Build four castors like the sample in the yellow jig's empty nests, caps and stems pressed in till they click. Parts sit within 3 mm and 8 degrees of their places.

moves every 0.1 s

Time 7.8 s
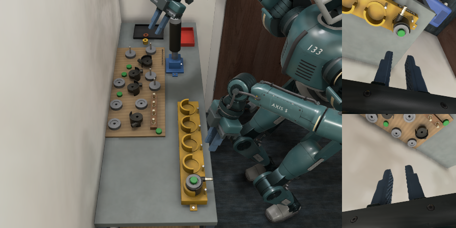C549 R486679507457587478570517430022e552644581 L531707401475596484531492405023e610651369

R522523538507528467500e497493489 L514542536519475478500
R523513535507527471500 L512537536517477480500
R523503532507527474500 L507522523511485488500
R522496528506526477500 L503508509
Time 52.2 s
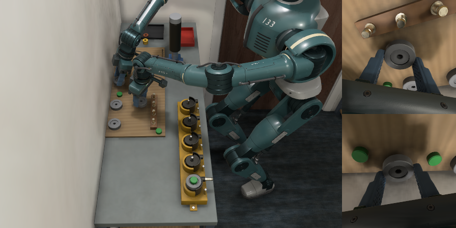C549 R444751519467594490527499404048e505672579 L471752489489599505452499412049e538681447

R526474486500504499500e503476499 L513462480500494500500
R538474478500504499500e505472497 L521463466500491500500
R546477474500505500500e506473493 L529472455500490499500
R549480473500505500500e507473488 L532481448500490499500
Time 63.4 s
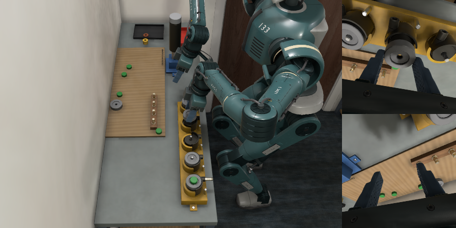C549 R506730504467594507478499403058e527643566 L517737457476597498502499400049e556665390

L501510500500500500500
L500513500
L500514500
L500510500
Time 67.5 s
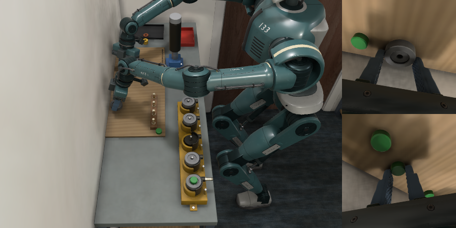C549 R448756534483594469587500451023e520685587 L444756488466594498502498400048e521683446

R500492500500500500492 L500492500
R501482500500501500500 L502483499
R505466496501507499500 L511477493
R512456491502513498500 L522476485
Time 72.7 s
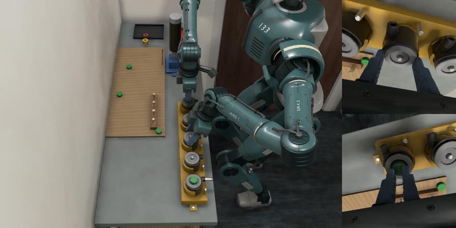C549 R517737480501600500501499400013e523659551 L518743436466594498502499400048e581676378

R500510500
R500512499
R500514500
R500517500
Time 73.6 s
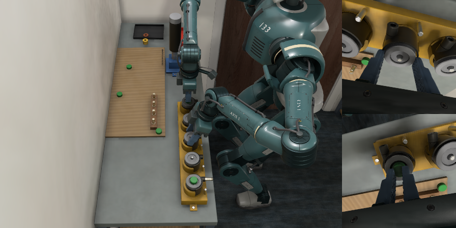C549 R517738480500600499501499400013e522660551 L518743436466594498502498400048e581676378

L499501499500500499509
hold
hold
R500514500e500502497 L498498500
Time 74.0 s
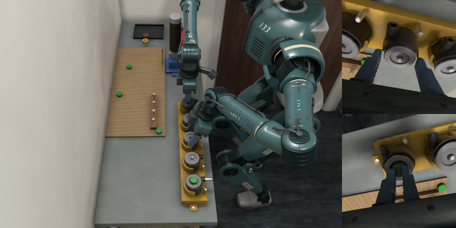C549 R517738480500600499501499400013e522660551 L518743436467594498502498400057e581676378

R500499500 L498490500
R496483504500499500500 L495480503
R487466514499496502500 L486471513
R476463526499493502523 L474471527500500500479
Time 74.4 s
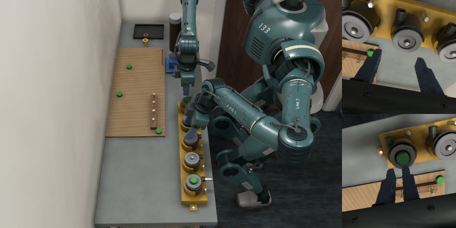C549 R514729483499600499505499400013e523656554 L514734439467594498502498400057e578673379

R464476538499491502500 L460482539
R455489546499490502500e499496543 L453495545
R452499550499490503500 L451504548e436483544
R453503550499490503500 L450508548e443491546
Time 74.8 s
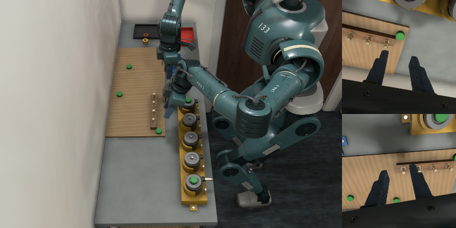C549 R495725502496600497519498402036e522654571 L495732458467594497502498400036e553664393

R453508550499490503500 L450512548e448498550
R454512549499490503500 L451515547e455503551
R454515548500490503500 L452517547
R455518548500490503500 L452518546
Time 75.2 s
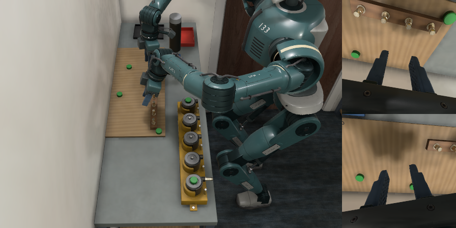C549 R476730523493600495533498406036e522660585 L474738478467594497502498400036e533665414

R455520548500490503500 L451519545
R456523546500490503500 L452520544
R459527543500490503500 L453520543
R465529537500491503500e498521502 L457520538
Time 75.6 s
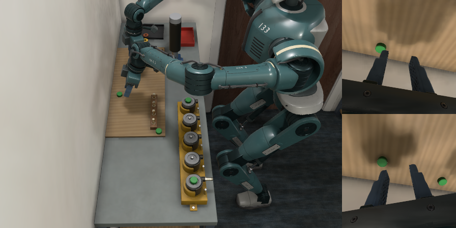C549 R458740542490599493546498411036e522670591 L455746496467594498502498400036e522674439

R475529526500493503500 L465516530
R485523514500495502500 L476512519
R494513505 L488506509
hold
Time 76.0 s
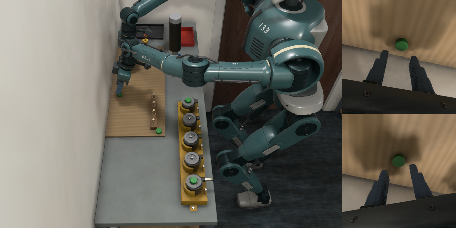C549 R452748548489599492551499414036e521677590 L447750504467594498502498400036e520682456

L498500498
R500500500
hold
hold
hold
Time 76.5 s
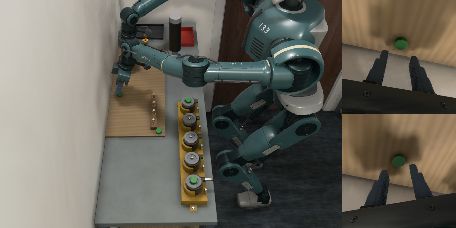C549 R452748548488599492551499414036e521677590 L446750504466594498502498400036e520682456

R501500499
hold
hold
R500514500 L500513500
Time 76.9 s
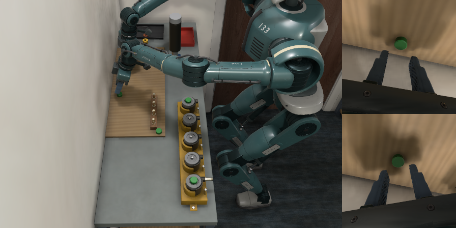C549 R452748547488599492551499414036e521677590 L446750504466594498502498400036e520682456

R500526500 L499524499e500511507
R500525500 L499522500500500499500
R499512501500500501479 L499510500500500500479
R500503500 L501504500
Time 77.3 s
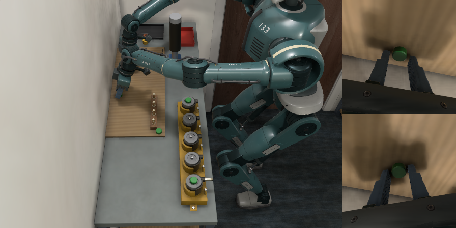C549 R452757548488599492551500414026e521681589 L446757504466594498501498400028e521685459

R500501500500500500500
hold
R500499500 L500499500
R500492500 L500492500500500500492
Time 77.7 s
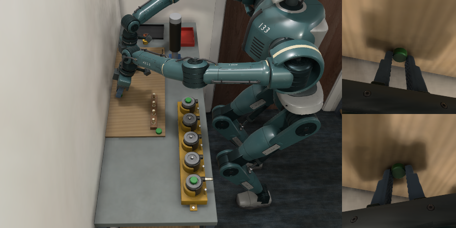C549 R452756548488599492551499414023e521681589 L446757504466594498501498400023e521686458

R501482498500501500500 L501482497
R505467489500505500500 L508474484
R510457478500509500500e500472497 L518472469
R517459461501512500500e499470487 L526475454
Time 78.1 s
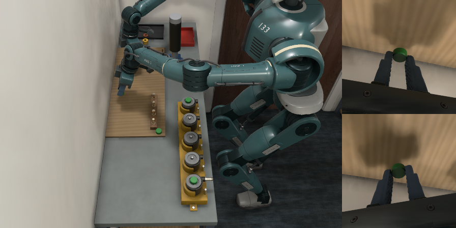C549 R455742541487599493543500410023e521674590 L451747495466594498502498400022e521678447

R524469448501513499500e497475478 L531479446501500499500e516474433
R528480441500513499500e496481471 L533483441e522478433
R528485439499514500500e497485466 L535484440e527482435
R528491438500514500500e497490461 L535486440e533487440
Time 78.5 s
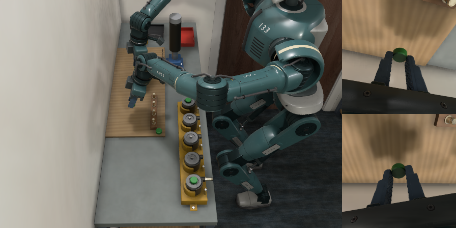C549 R467734517487599496525500403023e520665578 L465739471466594499502499400022e529669419

R528494437500513500500e499493456 L534487440e537491444
R528497437499513500500e501496453 L534489440e542495447
R527498440499513500500e503498452 L533490442499500500500e545498452
R522499451499511500500 L527491452
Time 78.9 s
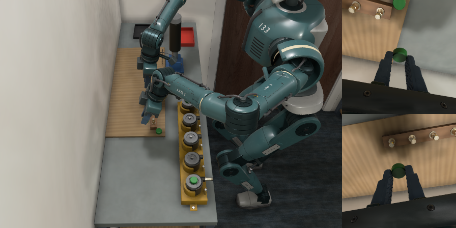C549 R478732491487599499507500400023e520663559 L479734447466594498502499400022e547666397

R516501466500508500500 L519495466
R508502483 L510498482
hold
R500500500
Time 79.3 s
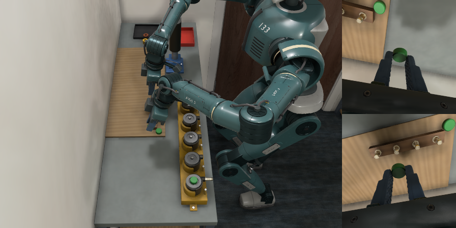C549 R481733485487599500501500400023e521664551 L483733441467594498502499400022e555667391

L500500500
R500500500
B495504500
B486511500
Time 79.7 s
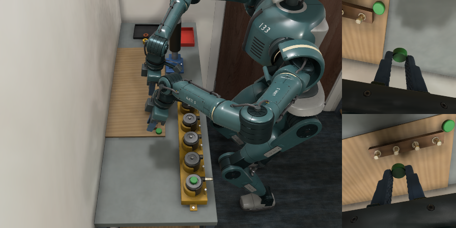C549 R482733484487599499502500400023e522664551 L484734440467594498502498400022e555667390

B476519500
B467525500
B461530500
B458533499
